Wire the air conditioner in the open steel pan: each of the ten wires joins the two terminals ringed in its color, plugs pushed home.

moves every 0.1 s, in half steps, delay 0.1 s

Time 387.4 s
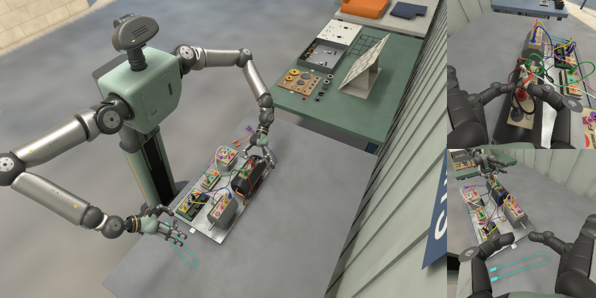C550 R439750380578550537544498410021t500480629i523602629m500518630r477601630e326665380 L522772464466548419409504541017t500518629i523397629m500484630r477401632e516706587

Lt500495500m500505500
hold
Lm500505500
Lt500496500m500505500
Lm500505500
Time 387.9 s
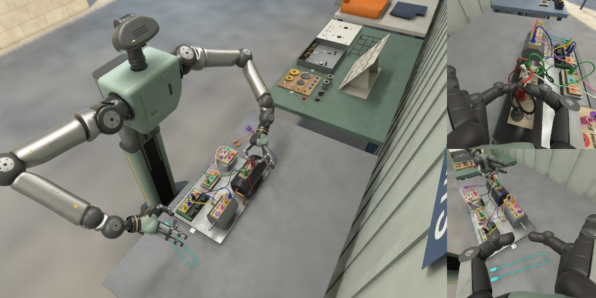C550 R439750381578550537544498410021t500480629i523602629m500518630r477601630e326665380 L522772464466548419409504541008t500514629i523397629m500488630r477401633e516706587

Lt500497500m500505500
Lt500496500m500505500
Lt500496500m500505500
L498504502t500495500m500505500
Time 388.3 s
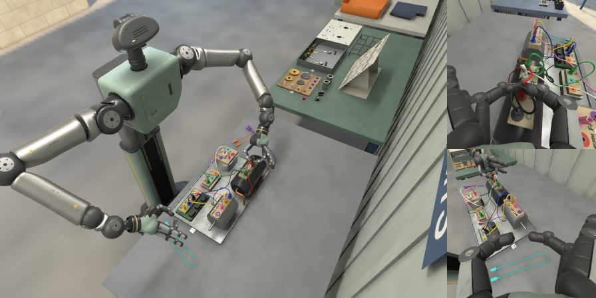C550 R439750381578550537544498410021t500480629i523602629m500518630r477601630e326665380 L522772464466548419409504541000t500511629i523397629m500493631r477401633e516706587

L498508502t500495499m500506499
L498512500t500495496i500501501m500508495
L498516502t500487490i500504503m500520484r500499499
L498522502t500480484i500506505m500529473r500502502
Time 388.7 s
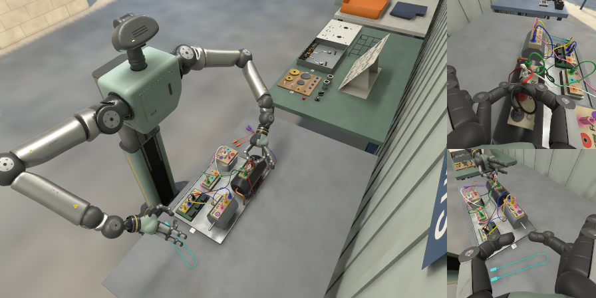C550 R439750381579550537544498410021t500480629i523602629m500518630r477601630e326665380 L522773464466548419409504541000t500508628i523398630m500496630r477402633e516707586

L498526504t500479483i500506505m500531470r500505504
L500530506i500506505m500531472r500505504
L502536506i500506505r500505504
Lt500481486i500507505m500531473r500504503
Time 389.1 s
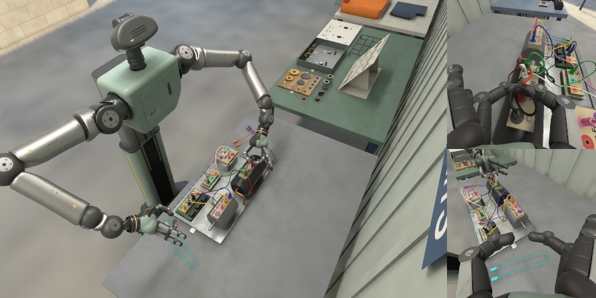C550 R438750381579549537544498410021t500480629i523602629m500518630r477601630e326665380 L522773463466547419409505541000t500507626i523405635m500496628r477407637e516707586

Li500507504r500503502
Li500507504r500503502
Li500507504
L502534508i500507504r500502501
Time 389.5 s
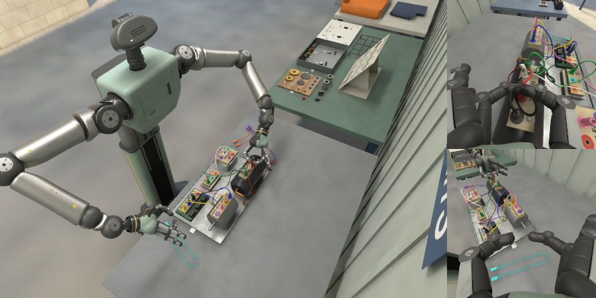C550 R438750381579549537544498410021t500480629i523602629m500518630r477601630e326665380 L522773463466547419409505541000t500507626i523414641m500496628r477411640e516708585

L502518506i500507504e502496500
L502504506i500506503m500530474
L502500506t500487491i500497499m500522483r500496497
Lt500501498i500486492m500503496r500489492
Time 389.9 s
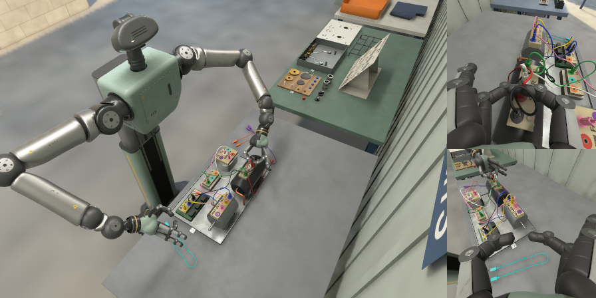C550 R439750380578550537544498410021t500480629i523602629m500518630r477601630e326665380 L522773463466549420409503541000t500507627i523419644m500497629r477412640e516706586

Lt500511502i500481487m500488502r500486489
Lt500512502i500484488m500485502
L498502504t500512502i500489491m500484502r500493494
Lt500510502m500492501
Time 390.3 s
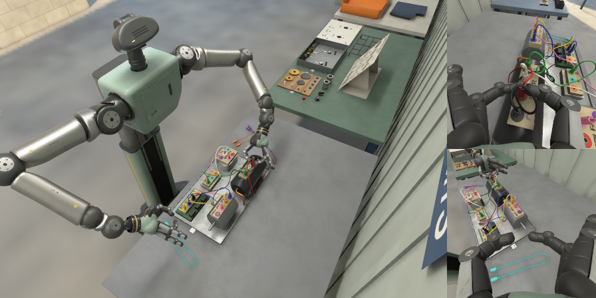C550 R439750381578550537544498410021t500480629i523602629m500518630r477601630e326665380 L522773464466548419409504541016t500517628i523400631m500484630r477399630e516706586

Lt500504501m500498500
L498496502t500501500
L500480504
L502462508t500499500
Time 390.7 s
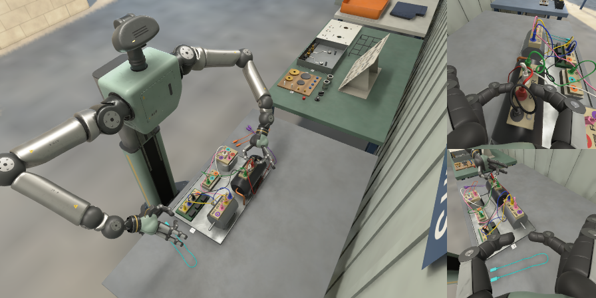C550 R439750380578550537544498410021t500480629i523602629m500518630r477601630e326665380 L522773464466548419409503541022t500521629i523398629m500481631r477397629e516706586

L509454522
L514452537
L519450549
L523446555500500500500
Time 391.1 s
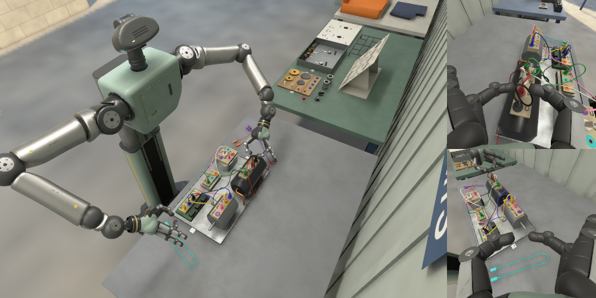C550 R439750380578550537544498410021t500480629i523602629m500518630r477601630e326665380 L524763469466548419409504541022t500521629i523398629m500481631r477397629e515701591

L525446557504500498500
L527446557510500495500
L533460550518502493500
L541484544524502491500
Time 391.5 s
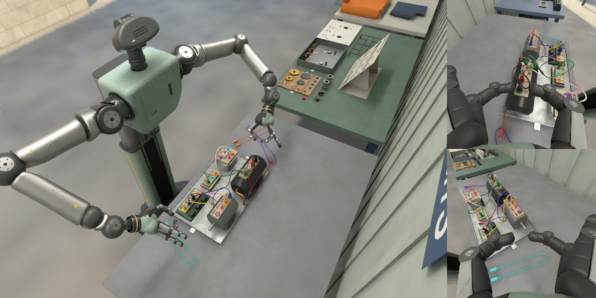C550 R439750381578550537544498410021t500480629i523602629m500518630r477601630e326665380 L530752481468553422409504540021t500521629i523398629m500482631r477397629e511693599

L556510535531500486500
L566534530541500482500
L564556524549502477500e546494429
L555570521555502475500e545494419
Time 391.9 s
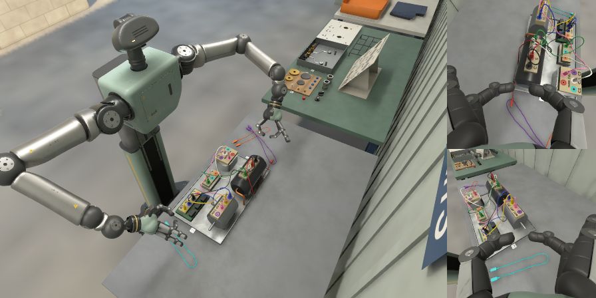C550 R439750381578550537544498410021t500480629i523602629m500518630r477601630e326665380 L543756489475574438409503541021t500521629i523398629m500482631r477397629e514691595

L541584516559502473500e543502409
L527592512559502473500e540510402
L514600507557502473500e536518392
L506600504553500475500e528522388
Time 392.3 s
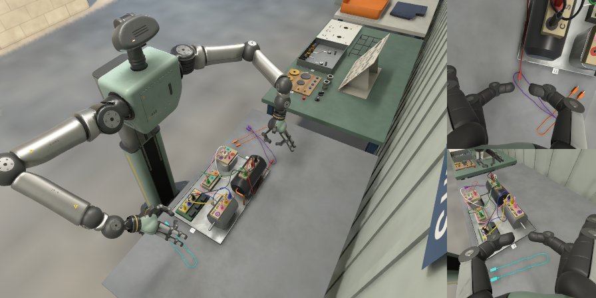C550 R439750381578550537544498410021t500480629i523602629m500518630r477601630e326664380 L552775493490596474410502543021t500521629i523398629m500482631r477397629e524691577

L502596502547500477500e520518389
L502588500537502482500e510518401
L502568502523502487500e504520428
L500552502514500491500
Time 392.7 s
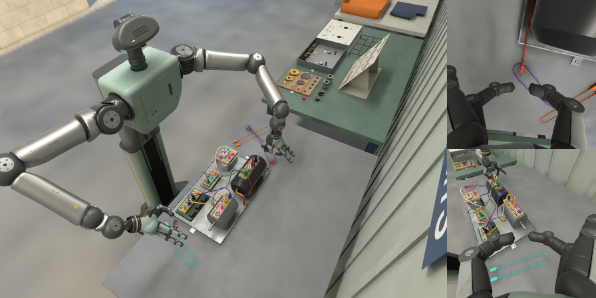C550 R439750380578550537544498410021t500480629i523602629m500518630r477601630e326664380 L553795493503600505410500544021t500521629i523398629m500482631r477397629e528695555

L498526504
hold
hold
hold
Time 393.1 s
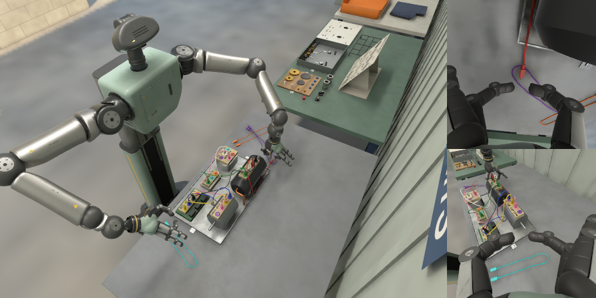C550 R439750381578550537544498410021t500480629i523602629m500518630r477601630e326664380 L553800494506599509410501544021t500521629i523398629m500482631r477397629e528698550

L500508500506496498500t500499500m500502500
L500518500512490493500i500501501m500503499r500501501
L498526500512488491500t500497499i500504503m500505498r500505505
L500528502510490493500t500500499i500499500m500501500r500500501
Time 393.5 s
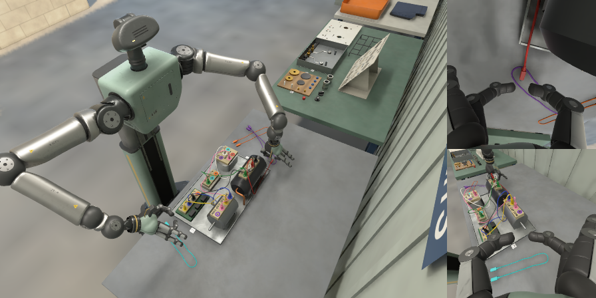C550 R439750380578550537544498410021t500480629i523602629m500518630r477601630e326665380 L553803494508599514408502539019t500520629i523398629m500483630r477398629e528699546

L498530504506494496500t500499500m500499501r500499499
L498528502
L498524502
L498518502r500497497
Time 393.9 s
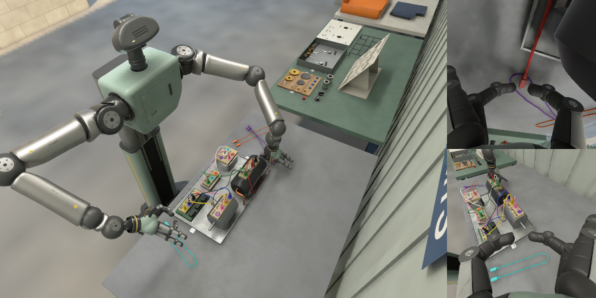C550 R439750380578550537544498410021t500480629i523602629m500518630r477601630e326664380 L553809494510598518407502536018t500519629i523397629m500484631r477400631e527703541

L500512502
L500506502500500500500
hold
hold
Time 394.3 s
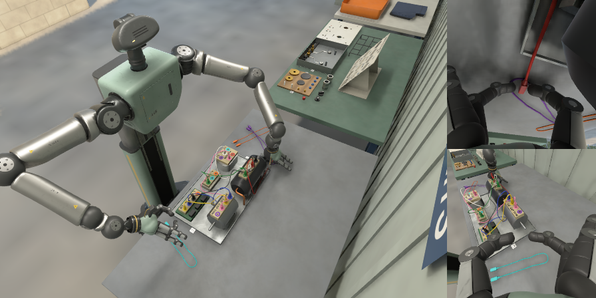C550 R439750380578550537544498410021t500480629i523602629m500518630r477601630e326664380 L553812494510598519407502536018t500519629i523397629m500483631r477400631e526705540

Lt500498500m500502500r500498498
Lt500495500m500505500
hold
Lt500496500m500505500
Lt500496500m500505500r500497497
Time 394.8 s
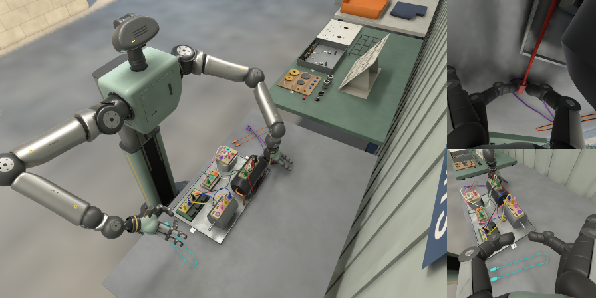C550 R439750380578550537544498410021t500480629i523602629m500518630r477601630e326664380 L553812494510598519407502536010t500515629i523397629m500487631r477401632e526705540

Lt500499500m500502500
Lt500500499i500502502m500503498r500498498
Lt500499498i500506505m500505496r500501500
Lr500503503
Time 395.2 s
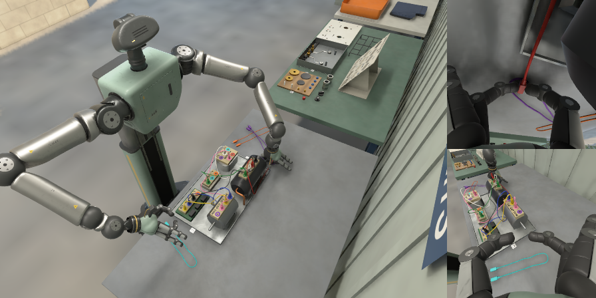C550 R439750380578550537544498410021t500480629i523602629m500518630r477601630e326664380 L553812494510598519407502536008t500514629i523398629m500489631r477401633e526705540

Lt500497499i500506505m500505498r500504503
Lt500497499i500506505r500503502
Li500506505r500503502
Lt500497499i500506505r500505503
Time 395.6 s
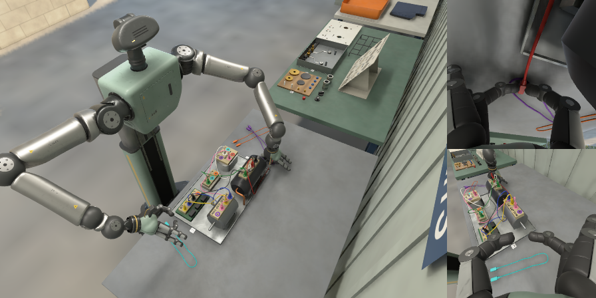C550 R439750380578550537544498410021t500480629i523602629m500518630r477601630e326664380 L553812494510598518407503536006t500514628i523402634m500490630r477407637e526705540

L498498502t500496498m500506497r500505503
L498492502t500494497m500510495r500505503
L500484504t500493496i500506504m500512493r500506504
L500480502t500493496i500505504r500506504
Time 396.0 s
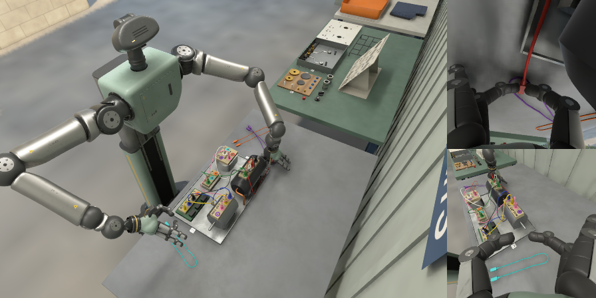C550 R439750380578550537544498410021t500480629i523602629m500518630r477601630e326665380 L553811494510598518407503536005t500514628i523406637m500491630r477412640e526704540

L500476500i500504502r500505503
L504472498i500505503r500502501
L508468498r500501500
L512466493i500505503r500501500e505470486
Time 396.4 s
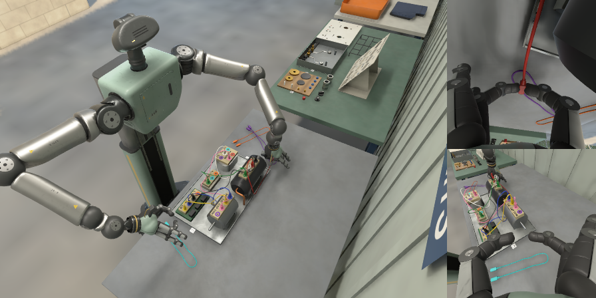C550 R439750380578550537544498410021t500480629i523602629m500518630r477601630e326665380 L554805493510598518407502536005t500513628i523412641m500491630r477417643e527702541

L514468493e507464478
L508480496i500503502r500503501
L502494500
L500498502r500504501
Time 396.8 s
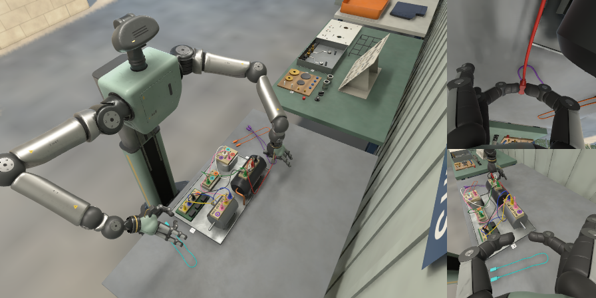C550 R439750380578550537544498410021t500480629i523602629m500518630r477601630e326665380 L556800492510598519407502536005t500513628i523416643m500491630r477420644e528696539

hold
Li500499499
hold
hold
L500500504i500502501
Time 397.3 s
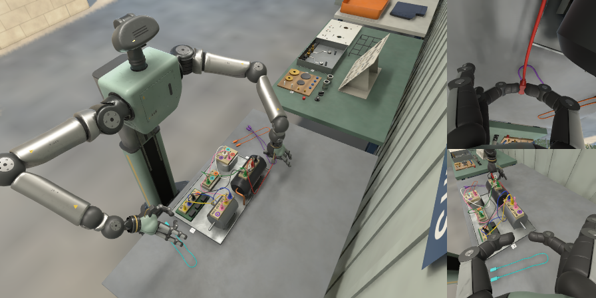C550 R439750380578550537544498410021t500480629i523602629m500518630r477601630e326664380 L556800492510598519407502536005t500513628i523416643m500491630r477423645e528696539

hold
hold
hold
L498476502
L498450500496502502500e507464510
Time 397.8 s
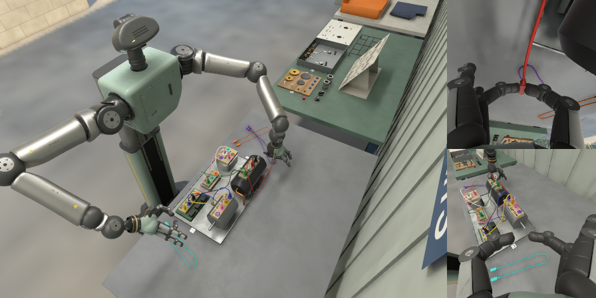C550 R439750380578550537544498410021t500480629i523602629m500518630r477601630e326664380 L556800492510598519407502536005t500513628i523418644m500491630r477423645e528696539

L498424496485510513500t500493497i500501500m500510494e510442535
L496410492469518524500e508452570
L495404488455524525500t500494497i500501500
L497404484445524519500i500503501
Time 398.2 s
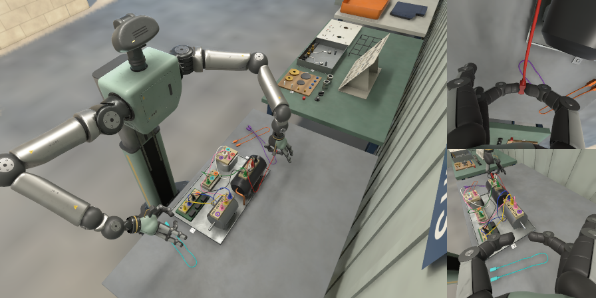C550 R439750380578549537544498410021t500480629i523602629m500518630r477601630e326665380 L555786490502600507409499542005t500513628i523419644m500491630r477423645e530687548

L495412476442522507500
L492416466440522495500
L489434455445520481500
L487450443450518467500
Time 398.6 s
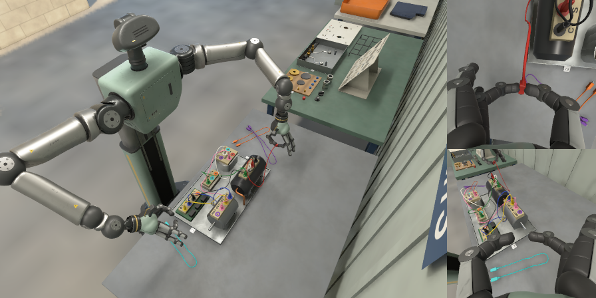C550 R439750381578550537544498410021t500480629i523602629m500518630r477601630e326665380 L554765483497592462420520556005t500513628i523422645m500491630r477423645e524684577

L484470435457516456500
L482482431463512448500e484520533
L484492433471508446500e493522512
L482498433477504441500
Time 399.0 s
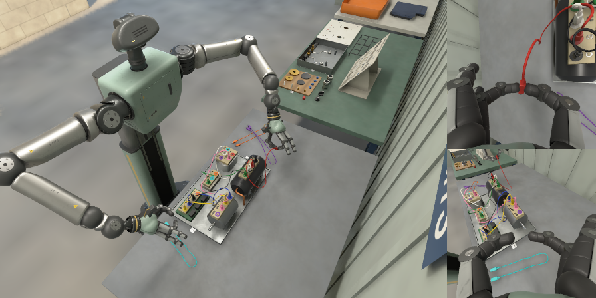C550 R439750381578550537544498410021t500480629i523602629m500518630r477601630e326665380 L552759470517577439437556554005t500513628i523422645m500491630r477423645e521687585

L482500431482500439500
L482500431488498439500
L482500433497494440500
L480504431503490444500e519554407
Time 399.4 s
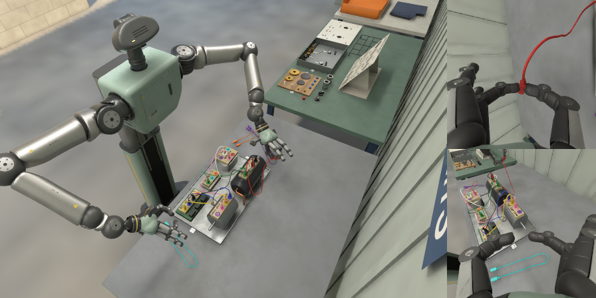C550 R439750381578550537544498410021t500480629i523602629m500518630r477601630e326665380 L549757452549553430474585546005t500513628i523422645m500491630r477423645e523699576

L480504425511486451500
L479504421520484461500
L477504421525486477500
L480502425526488493500
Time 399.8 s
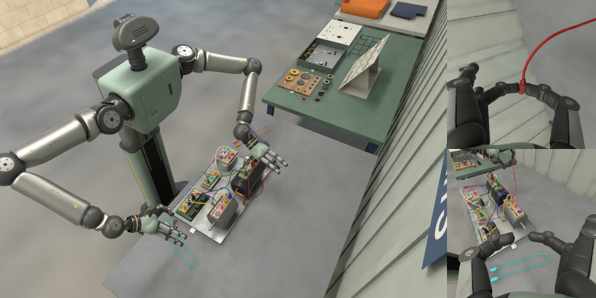C550 R439750381578550537544498410021t500480629i523602629m500518630r477601630e326665380 L547757438568541439495586552005t500513628i523422645m500491630r477423645e526705557

L482506437524492505500
L485512449525496511500
L487520455525500517500
L489528455529502522500
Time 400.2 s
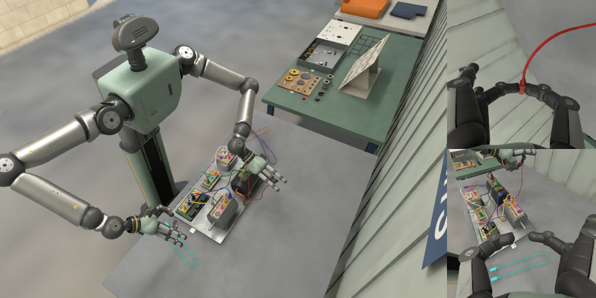C550 R439750380578550537544498410021t500480629i523602629m500518630r477601630e326664380 L543760423570554453490572568005t500513628i523422645m500491630r477423645e515728536

L492542462536508528500
L495554474542512532500
L497564484546518533500
L497568488548524533500
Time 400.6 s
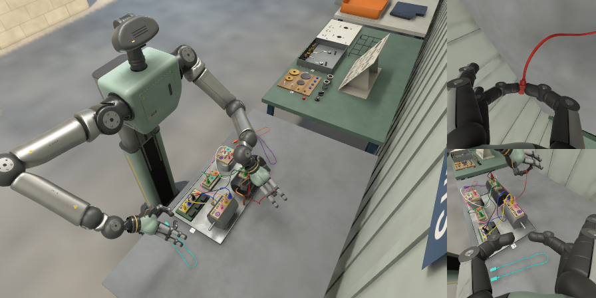C550 R439750380578550537544498410021t500480629i523602629m500518630r477601630e326665380 L541772415553579468482547587005t500513628i523422645m500491630r477423645e497741515

L495568490546528529500
L495572488543532524500
L495580490535536516500
L496588492525538509500
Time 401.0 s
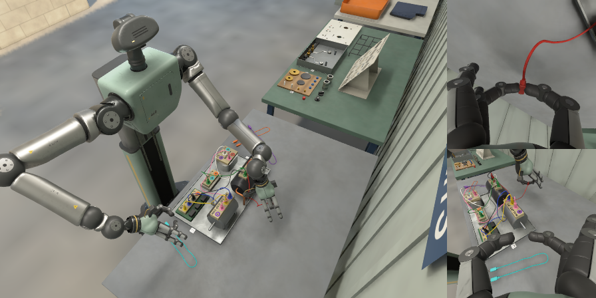C550 R439750380578550537544498410021t500480629i523602629m500518630r477601630e326664380 L540789412530595488497513599005t500513628i523422645m500491630r477423645e495730497

L498590498514534503500
L502576500506524498500
L502560504500512498500
L500542504498504498500
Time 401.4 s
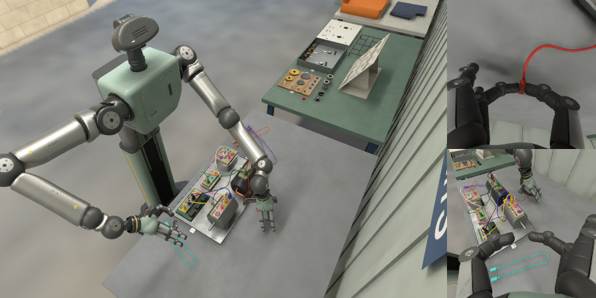C550 R439750380578550537544498410021t500480629i523602629m500518630r477601630e326664380 L539807410526596492519503598005t500513628i523422645m500491630r477423645e493726492

L500524504
hold
hold
hold
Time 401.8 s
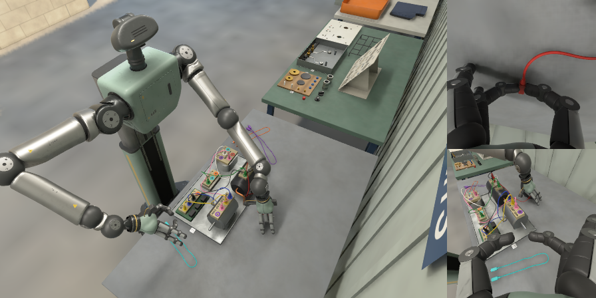C550 R439750381579550537544498410021t500480629i523602629m500518630r477601630e326665380 L540810410525596489520506598005t500513628i523418643m500491630r477423645e494726492

L496512504i500504502m500510495
L494516506510498495500t500497499i500502501m500505498
L492520506514498495500t500501500i500500501m500501500
L492512506i500502501m500499500
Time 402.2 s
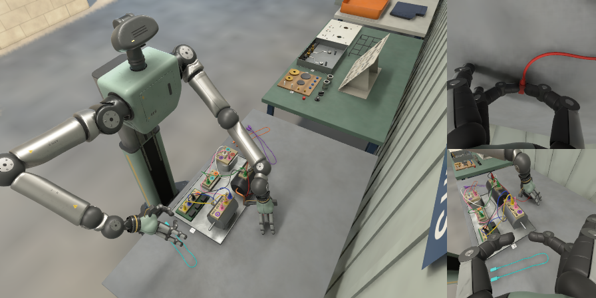C550 R439750381578550537544498410021t500480629i523602629m500518630r477601630e326665380 L540810410525596488521506598005t500513628i523416642m500490631r477423645e494726492

L492502506t500500499i500504502m500501499
L492500506m500501499
Lt500501500i500502501m500499499r500497499
Lt500505500i500500501m500495499r500495498
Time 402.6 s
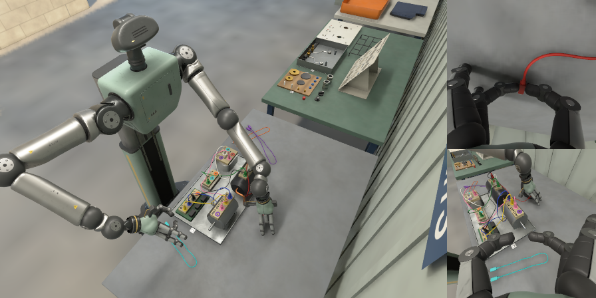C550 R439750380578550537544498410021t500480629i523602629m500518630r477601630e326665380 L540810410526596491520504598008t500514628i523414641m500489631r477423645e493725491

L494504508t500510501i500496498m500490499r500488494
Lt500512501i500490494m500488499r500486492
Lt500512500i500489492m500488500r500486492
Lt500511500i500489491m500489500r500489492
